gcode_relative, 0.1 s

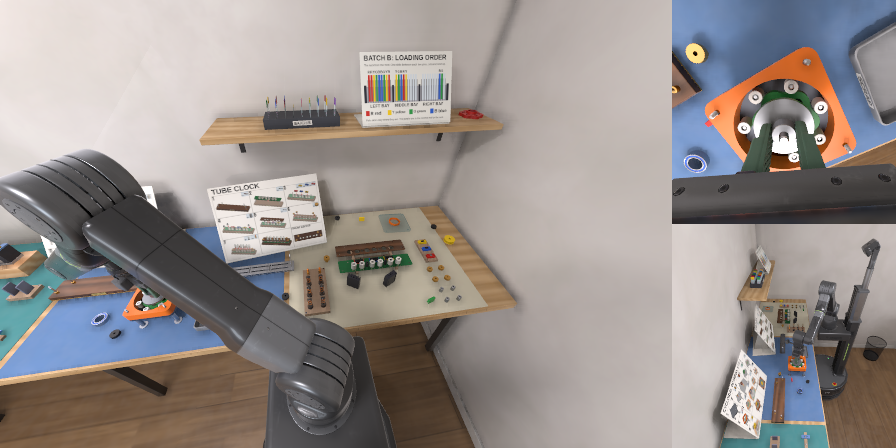R 380 500 99, 0 0 -100, -41 -91 0, 24. Base. Head -9 41. Camera -86 -10 723, 74 -11 -66, -15 -99 0

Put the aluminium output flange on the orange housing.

G91 G1 X0.0 Y0.0 Z0.0 A0.0 B0.0 C0.0 S41.0
